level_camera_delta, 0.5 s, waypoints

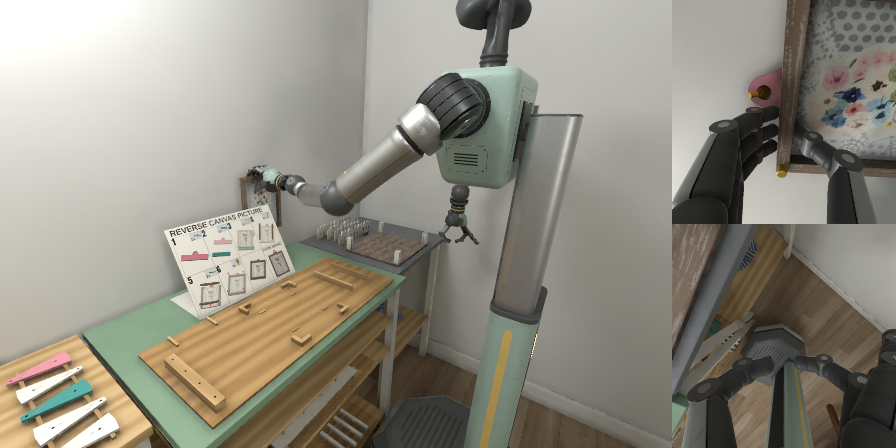R 536 532 1341, 0 100 2, 100 0 5, 20, tips 0 -19 129, 23 102 129, 0 18 130, -23 101 131. L -330 242 1304, -80 0 61, 0 100 0, 15, tips 0 19 144, 23 -14 147, 0 -14 146, -23 -14 147. Base. Camera 611, 0 32 95, 100 -2 0

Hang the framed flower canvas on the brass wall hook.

R500500500500500500501t500500500m500500500r500502499 L500500500500500500522t500510501i500490500m500490500r500489500 B500500500
